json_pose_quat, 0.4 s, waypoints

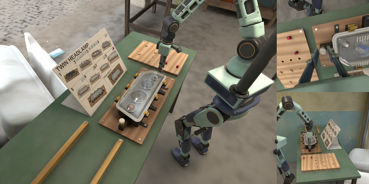R 329 286 78, 1 0 -100, -61 79 -1, 36. Base. Camera -310 866 765, 56 -37 -74, -49 -87 6
{"arm": {"position": [0.329, 0.286, 0.078], "rotation": [0.005, -0.324, 0.946, -0.002], "gripper": 0.036}, "base": [0.000, 0.000, 0.000]}

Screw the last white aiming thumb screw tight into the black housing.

{"arm": {"position": [0.330, 0.286, 0.078], "rotation": [0.005, -0.322, 0.947, -0.002], "gripper": 0.009}}
